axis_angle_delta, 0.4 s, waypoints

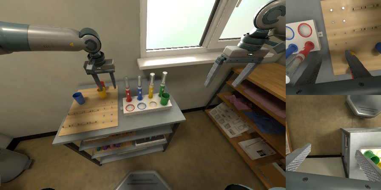R 497 -387 1039, 0 0 -100, 0 100 0, 128. L 580 199 961, 13 2 -99, -17 98 0, 67. Base. Camera 137 -2 1323, 71 -1 -70, -2 -100 0

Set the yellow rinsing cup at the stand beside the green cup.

right position: 0.0 0.0 0.0
left position: 7.6 8.4 -3.0; rotation: 0.92 -0.31 0.24 0.4
base: 0.0 0.0 0.0
